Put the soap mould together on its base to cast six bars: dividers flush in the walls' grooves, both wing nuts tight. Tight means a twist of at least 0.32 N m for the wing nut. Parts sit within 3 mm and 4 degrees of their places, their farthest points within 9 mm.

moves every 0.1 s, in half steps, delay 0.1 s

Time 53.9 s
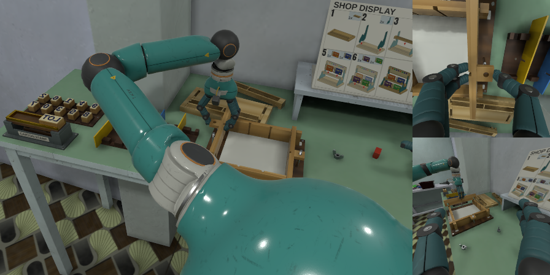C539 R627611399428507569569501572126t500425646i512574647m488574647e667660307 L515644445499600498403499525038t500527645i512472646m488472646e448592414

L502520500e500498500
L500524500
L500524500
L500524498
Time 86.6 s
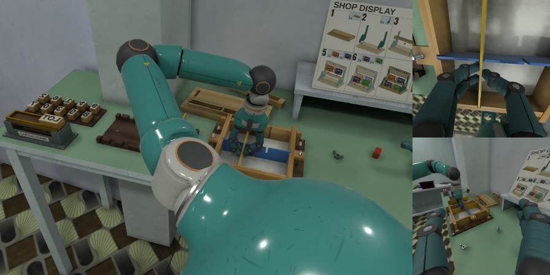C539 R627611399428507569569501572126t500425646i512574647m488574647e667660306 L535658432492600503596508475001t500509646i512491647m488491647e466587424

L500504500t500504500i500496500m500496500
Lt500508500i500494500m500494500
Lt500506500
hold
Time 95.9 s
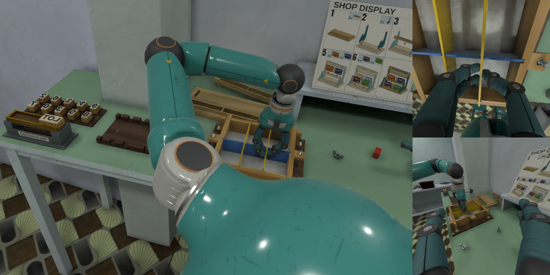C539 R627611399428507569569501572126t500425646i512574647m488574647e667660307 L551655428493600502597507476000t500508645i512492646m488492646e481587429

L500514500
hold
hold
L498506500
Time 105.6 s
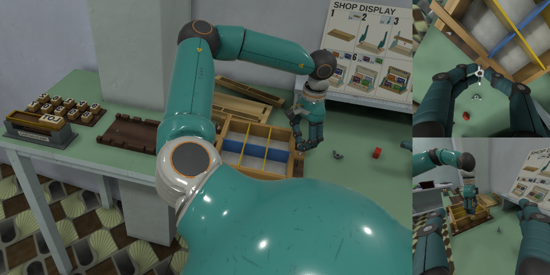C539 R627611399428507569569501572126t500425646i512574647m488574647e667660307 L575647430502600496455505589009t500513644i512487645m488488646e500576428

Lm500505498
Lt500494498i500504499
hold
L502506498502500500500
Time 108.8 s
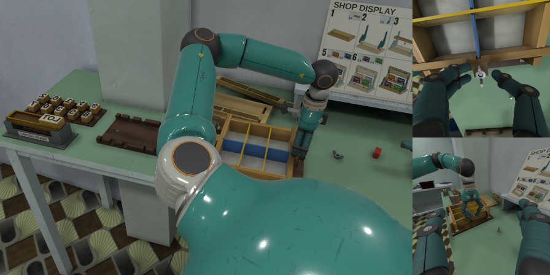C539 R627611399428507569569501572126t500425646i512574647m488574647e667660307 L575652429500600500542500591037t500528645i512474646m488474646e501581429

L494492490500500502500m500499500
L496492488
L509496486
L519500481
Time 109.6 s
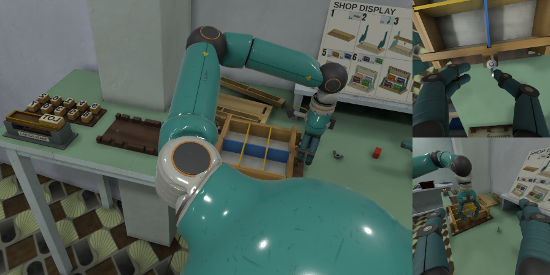C539 R627611399428507569569501572126t500425646i512574647m488574647e667660307 L577651422499600500542500591040t500530646i512473646m488473646e505579428

L465500477500502500500t500497499
L460500495e466492499
L460502513e462494499
L469502529t500496499
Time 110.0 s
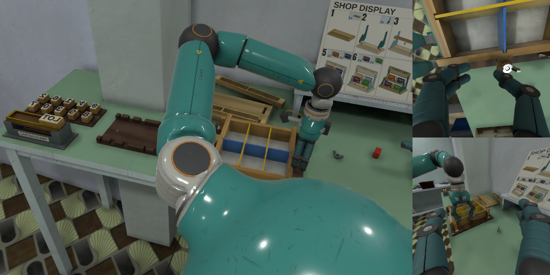C539 R627611399428507569569501572126t500425646i512574647m488574647e667660307 L572651417500600500543500590040t500530646i512473646m488473646e499578428

L482502541500500500500
L500502546
L519502541500500502500t500503500
L533502527
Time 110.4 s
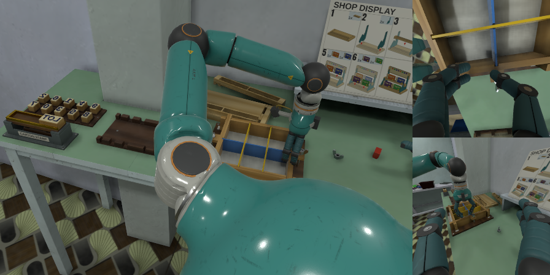C539 R627611399428507569569501572126t500425646i512574647m488574647e667660307 L568651424500600500544500590034t500524644i512473646m488473646e495578428

L542502510500502500500t500506501
L540500491t500506501
L533500473
L517500463t500503501
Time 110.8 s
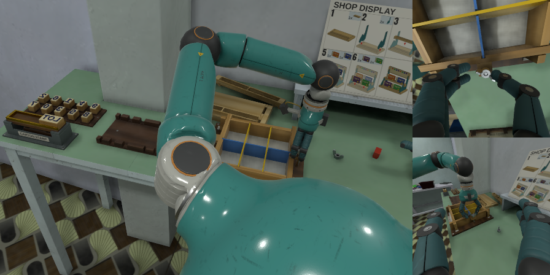C539 R627611399428507569569501572126t500425646i512574647m488574647e667660307 L575651427499600500545501590038t500528645i512473646m488473646e502580429

L502500458
L483500463500502500500
L469500473t500497500
L460500489t500495500
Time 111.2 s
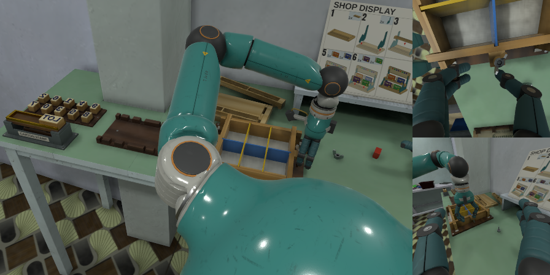C539 R627611399428507569569501572126t500425646i512574647m488574647e667660307 L576651419499600500545500589044t500534646i512473646m488473646e504579428

L458500506498502500500t500494499e460492499
L461502527t500494499
L475502539t500495499
L494502544
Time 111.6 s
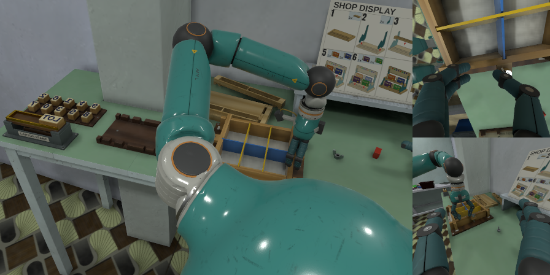C539 R627611399428507569569501572126t500425646i512574647m488574647e667660307 L568651419500600500547501588038t500528645i512473646m488473646e496578428

L512502542500500500500
L529502531t500503501
L539502515t500505501
L542500498502502500500t500506501
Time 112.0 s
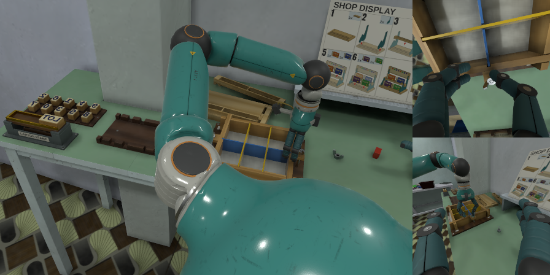C539 R627611399428507569569501572126t500425646i512574647m488574647e667660307 L570651427499600499547501588034t500524645i512473646m488473646e497579429

L537500479t500506501
L525500465t500505501
L508500458
L489500460500502500500
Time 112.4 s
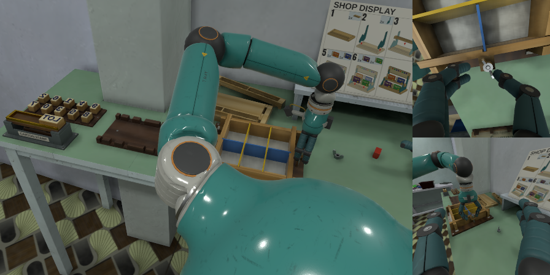C539 R627611399428507569569501572126t500425646i512574647m488574647e667660307 L577651425499600500547500588040t500530646i512473646m488473646e504580429

L473500469t500497499
L463500483498502500500t500496499
L458500500t500494499
L461500519t500493499
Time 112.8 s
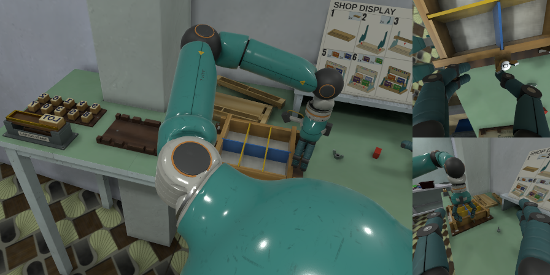C539 R627611399428507569569501572126t500425646i512574647m488574647e667660307 L573651418500600500548500587044t500534646i512473646m488473646e501579428

L469502535500500502500
L486502544
L506502544500500500500e502500500
L523502537
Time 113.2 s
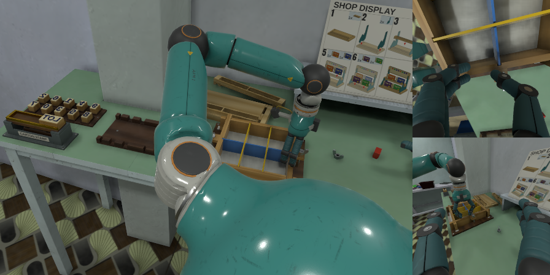C539 R627611399428507569569501572126t500425646i512574647m488574647e667660307 L567651423499600500549501587035t500525645i512473646m488473646e495579429

L535502521t500504501
L542502504t500505501
L541500485500502500500t500505501
L529500469t500505501
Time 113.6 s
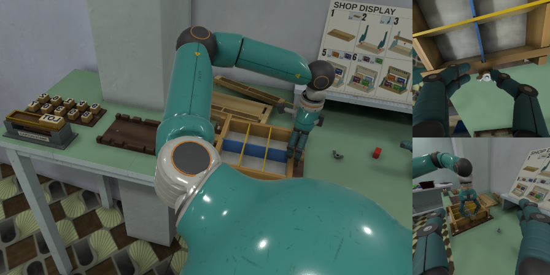C539 R627611399428507569569501572126t500425646i512574647m488574647e667660307 L573652428499600499549501587036t500526645i512473646m488473646e500580429

L514500458
L495500460500502500500
L477500465
L465500479500502500500t500497499
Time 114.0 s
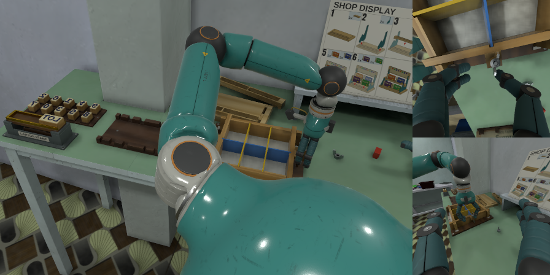C539 R627611399428507569569501572126t500425646i512574647m488574647e667660307 L576652421499600500550501586043t500533646i512473646m488473646e504579428

L458500494t500495499
L460500513t500494499
L465502533t500495499
L480502541500500500500t500496499
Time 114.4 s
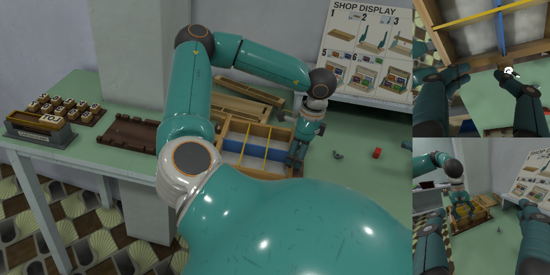C539 R628611399428507569569501572126t500425646i512574647m488574647e667660306 L569652418500600500552500586040t500530646i512473646m488473646e497579428

L500502546t500499500
L519502541t500502500
L533502527500500502500t500504501
L540502509t500505501
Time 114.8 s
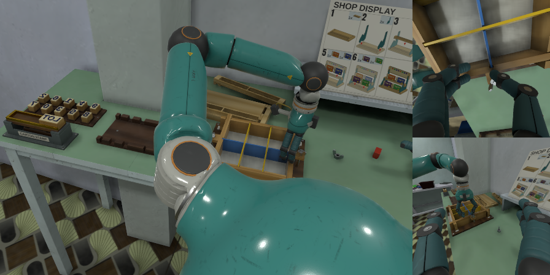C539 R627611399428507569569501572126t500425646i512574647m488574647e667660307 L568652426500600500552501586034t500524644i512473646m488473646e495580429

L540502491500502500500t500506502e542496498
L533500475
L519500461t500504501
L502500458500502500500
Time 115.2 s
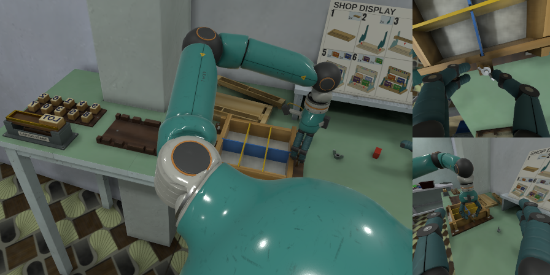C539 R627611399428507569569501572126t500425646i512574647m488574647e667660307 L576652426499600499552501585040t500530646i512473646m488473646e503580429

L483500461t500499500
L469498475500502500500
L460500489t500495499
L460500507t500494499
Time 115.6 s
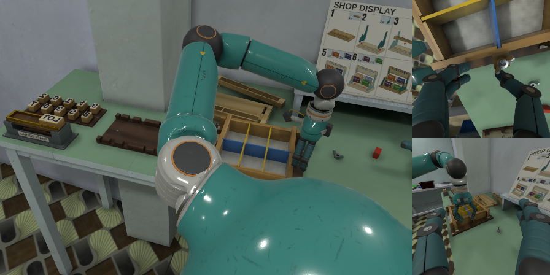C539 R627611399428507569569501572126t500425646i512574647m488574647e667660307 L574652418499600500553501585044t500534647i512473646m488473646e502579428

L461502527500500500500t500493498
L473502535
L487502534t500498499
L497496526500500502500
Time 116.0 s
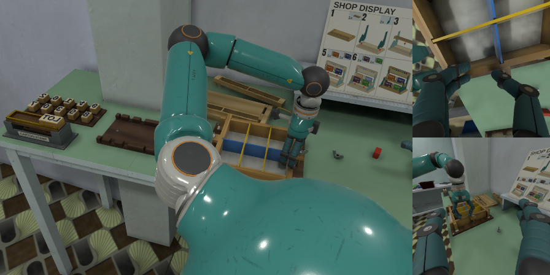C539 R627611399428507569569501572126t500425646i512574647m488574647e667660307 L567652421500600500554500584036t500526645i512473646m488473646e494579429

L501486514t500502501
L506478506t500503501
L510476504t500504501
L522482509t500504501
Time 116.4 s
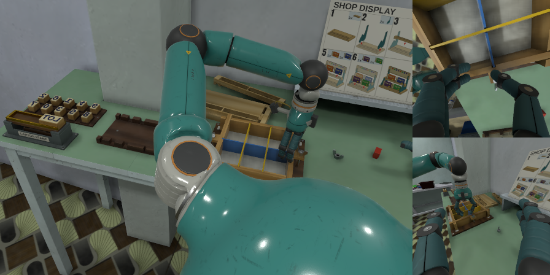C539 R627611399428507569569501572126t500425646i512574647m488574647e667660307 L566650424499600500554501584035t500525644i512473646m488473646e494579428

L535492515t500502501
L533500515
L518502509
hold
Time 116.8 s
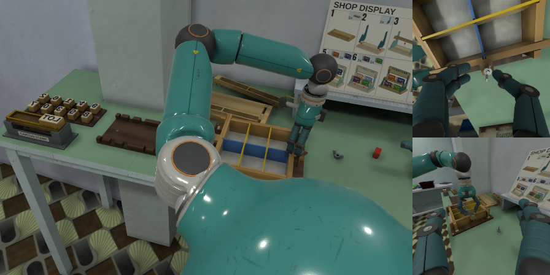C539 R627611399428507569569501572126t500425646i512574647m488574647e667660307 L573647427499600499554501584039t500529646i512473646m488473646e499579428

hold
hold
L510500504
L518502509
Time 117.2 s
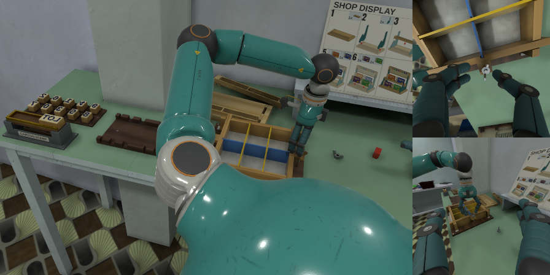C539 R627611399428507569569501572126t500425646i512574647m488574647e667660307 L573647428499600500554501584039t500529646i512473646m488473646e500579428

L514508507
L504516502
L500520500
L500520500e502500500
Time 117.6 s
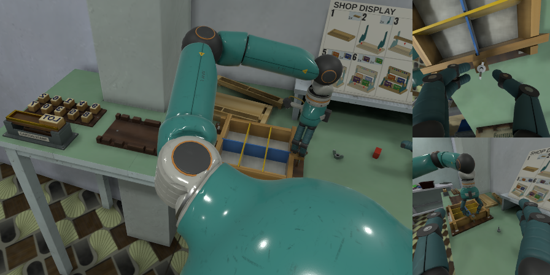C539 R627611399428507569569501572126t500425646i512574647m488574647e667660307 L575649429499600499554501584039t500529646i512473646m488473646e502580429

L500512500e502500500
hold
hold
hold
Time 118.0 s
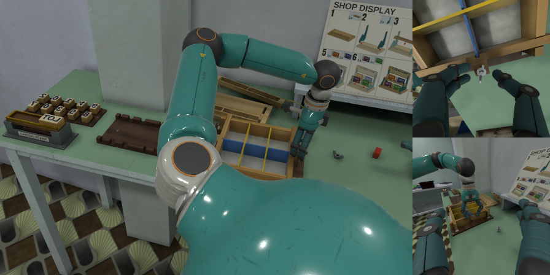C539 R627611399428507569569501572126t500425646i512574647m488574647e667660307 L576652429499600500554501584039t500529646i512473646m488473646e502580429

L500500500500512500500t500495499i500503500m500504500
L500500502500522500500i500504500
L500500502500516500500t500495500m500504501
L498500500500506500500t500496500i500504500m500504500
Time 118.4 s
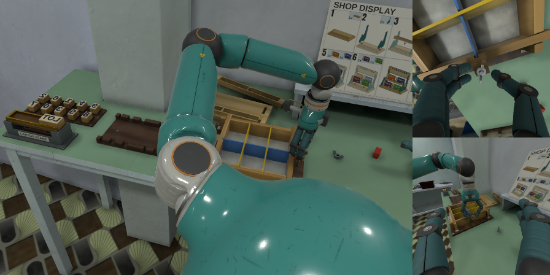C539 R627611399428507569569501572126t500425646i512574647m488574647e667660307 L575652429499600500561501579033t500525645i512475646m488475646e502581429

Lt500496500i500504500m500505500
L500500500500504500500t500495500i500504501m500506500
L500500500500526500500t500496500i500504500m500505500
L500502500500552500500t500496500i500504500m500505500
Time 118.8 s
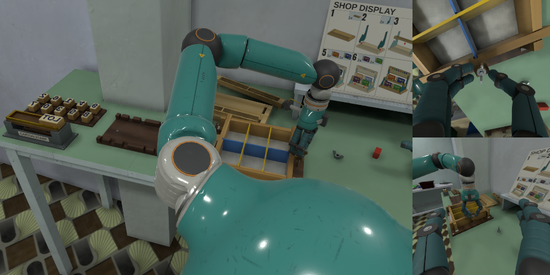C539 R627611399428507569569501572126t500425646i512574647m488574647e667660307 L575652429499600500564501577023t500520645i512479646m488480647e502581429

L500502500500578500500t500496500i500505500m500505500
L502500500500594500500t500496500m500505500e500508502
L500498500500602500500t500496500i500505500m500505500
L500500500500604500500t500501500i500501500m500506500
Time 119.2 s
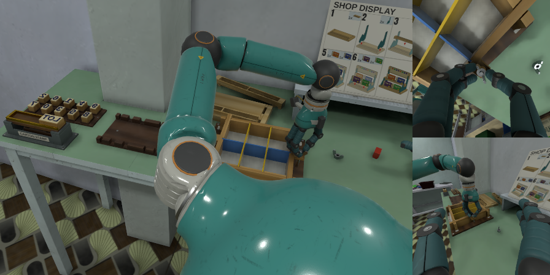C539 R627611399428507569569501572126t500425646i512574647m488574647e667660307 L575652429499600500594501534014t500516645i512484647m488486647e502583430

L500502500500604500500t500501500m500506500
L500500500500604500500i500501499m500506500e496508502
L500500500500604500500t500499500i500503499m500501500
L502500502500604500500t500487494i500513495m500509495
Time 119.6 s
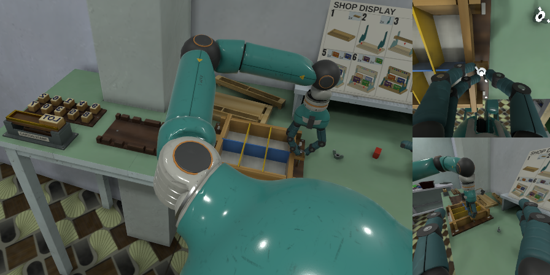C539 R627611399428507569569501572126t500425646i512574647m488574647e667660307 L575652429499600500591501459012t500516645i512482647m488492647e501585430

L502500500498604500500t500475487i500523490m500517490
L502500500498604500500t500469481i500529486m500523486e498508502
L502500500500604500500t500475485i500525488m500521488
L502500500500604498500t500476485
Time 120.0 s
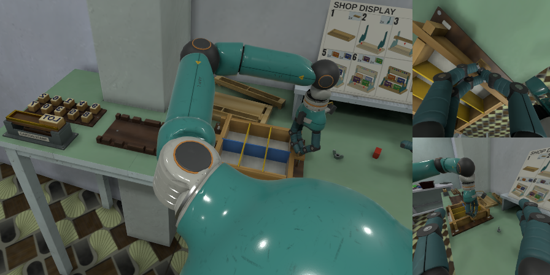C539 R627611399428507569569501572126t500425646i512574647m488574647e667660307 L575652429499600499546500411000t500508642i512488645m488498644e501588431

L502500500500606500500e500504500
L502500500500602500500i500524488
L502500498502588500500
L502500498502568498500
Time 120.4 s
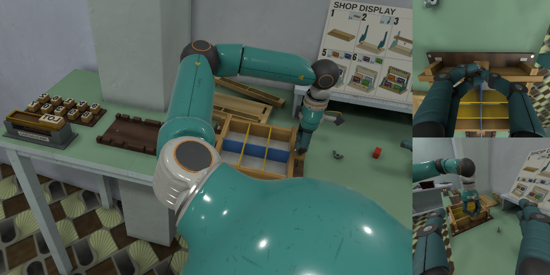C539 R627611399428507569569501572126t500425646i512574647m488574647e667659307 L575652429499600499462499407000t500508642i512488645m488499644e501589431

L502500498500540500500
hold
hold
hold
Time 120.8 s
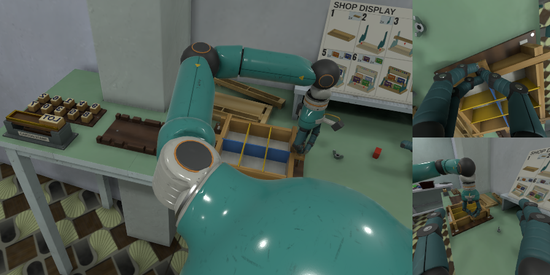C539 R627611399428507569569501572126t500425646i512574647m488574647e667660306 L575652429499600499435499424000t500508642i512488646m488499644e501590431

L500500498502520498500
L500500498502538498500
L502500498500554500500
L500500498500564500500
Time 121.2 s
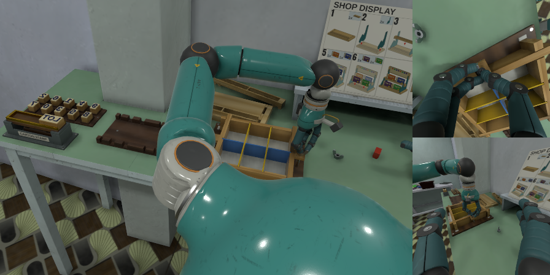C539 R627611399428507569569501572126t500425646i512574647m488574647e667660306 L575652429499600500429499430000t500508642i512488646m488499644e501591431

L500500496500560498500t500475484i500525487m500517490
L500500496502548500500
L500500496502528500500
L500500496500512500500
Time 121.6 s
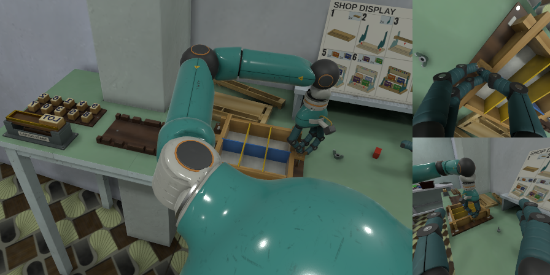C539 R627611399428507569569501572126t500425646i512574647m488574647e667660307 L575652429499600499407499463000t500508642i512487646m488499644e501592431

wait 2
Lt500481489i500521490m500512493
Lt500493497i500508498m500504498
Lt500501500i500499500m500499500
Lt500502500i500498500m500498500
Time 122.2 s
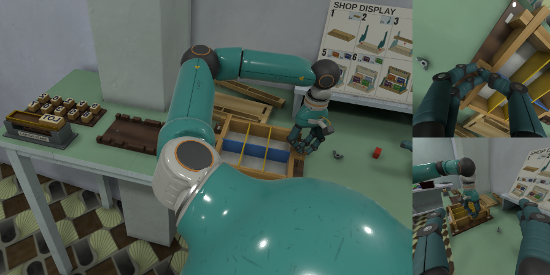C539 R627611399428507569569501572126t500425646i512574647m488574647e667660306 L575652429499600500405499470000t500508642i512486646m488499644e501592431

Lt500504501i500498500m500496500
Lt500505501i500497500m500495500
Lt500517503i500489500m500477502
Lt500522503i500488499m500472502
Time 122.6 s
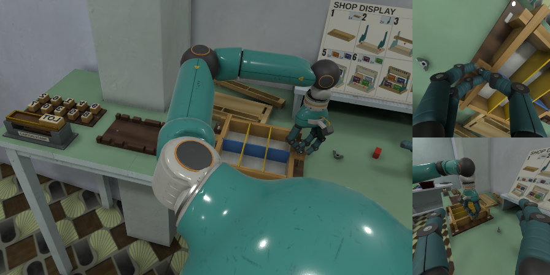C539 R627611399428507569569501572126t500425646i512574647m488574647e667660306 L575652429499600500404499471004t500510642i512481647m488497643e501592431

Lt500518502i500492499m500470502
Lt500505501i500499500m500490501
Lt500498501i500502501m500501501
hold
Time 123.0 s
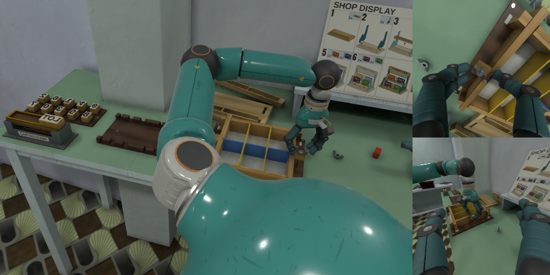C539 R627611399428507569569501572126t500425646i512574647m488574647e667660306 L575652429499600500404499472041t500529645i512473646m488470646e501592431

Lt500498500i500502500
hold
Lm500501500
L500498502
L500490502
L500482500e498484498
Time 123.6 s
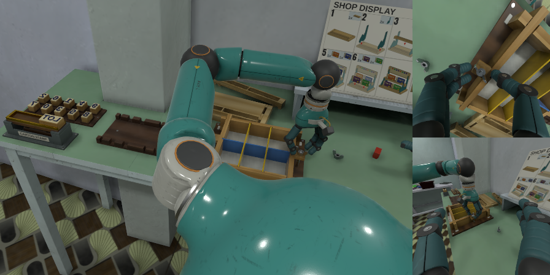C539 R627611399428507569569501572126t500425646i512574647m488574647e667660306 L575652429499600500404499471034t500526645i512475647m488475646e501592431

L500478498
L500478500500496500500
L500486500500474500500
L500496500500446500500
